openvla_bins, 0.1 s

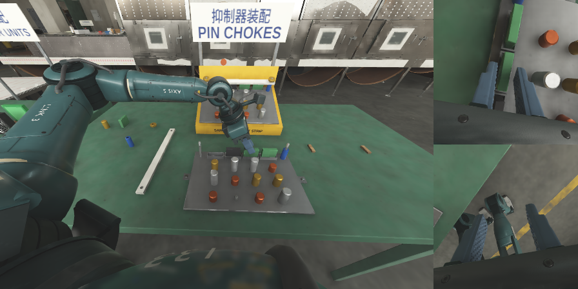R 425 78 162, 0 77 64, 77 41 -49, 50. L 110 7 474, 50 67 54, -4 64 -77, 22. Base. Head 23 40. Camera 1217, 0 -77 -64

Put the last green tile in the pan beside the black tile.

128 128 128 128 128 128 115 114 119 128 128 121 124 52 128 128 128 128 128
